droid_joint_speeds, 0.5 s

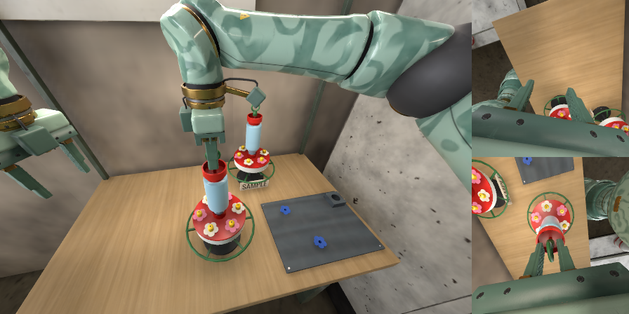R joints 123 3 -90 83 -104 115 -58, 424 50 330, 0 0 -100, -98 -18 -1, 24. L joints 129 72 -95 119 -120 134 -109, 378 340 317, 1 0 -100, 95 -32 1, 60. Torso joints 320. Base. Head 0 38. Camera 159 0 541, 79 0 -61, 0 -100 0

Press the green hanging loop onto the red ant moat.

[0.19, 0.20, 0.01, 0.07, 0.09, 0.15, -0.21, 0.46, 0.00, -0.01, 0.00, 0.00, 0.00, 0.00, 0.01, 0.46, 0.000, 0.000, 0.000, 0.000, 0.00, 0.00]
